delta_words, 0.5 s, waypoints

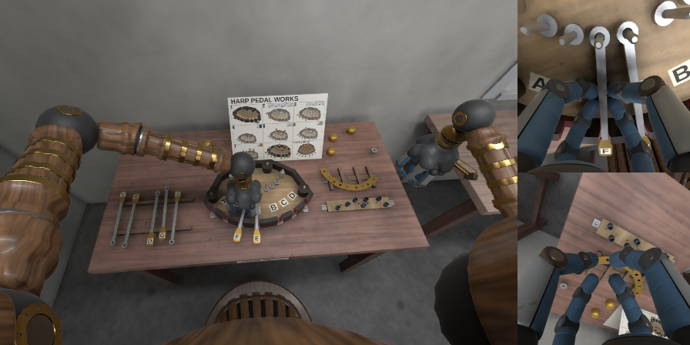R 534 713 431, 0 100 0, -97 0 23, 28, tips 0 -24 179, 24 0 179, 0 24 179, -24 0 179. L -55 872 379, -1 100 -3, 86 3 52, 21, tips 0 20 178, 20 -4 178, 3 -20 177, -18 3 177. Base. Head -4 58. Camera 935, 0 85 53, 100 0 0

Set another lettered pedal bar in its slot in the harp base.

R right 0 open 1t500500500i500500500m500501500r500500500 L left 1 up 18 near 1 ccw 1 open 6t500503501i504503501m498497501r494497502 B500500500
